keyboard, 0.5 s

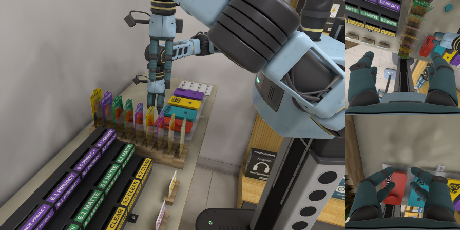R -34 490 825, 1 100 0, 11 0 99, 33, tips 19 -25 131, 19 25 131, -19 25 131, -19 -25 131. L -16 231 607, 0 100 0, -1 0 100, 112, tips 19 66 131, 19 -66 131, -19 -66 131, -19 66 131. Base. Camera 568, 4 53 85, 100 -7 0

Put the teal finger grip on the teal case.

R> a103 f7 w29 q12
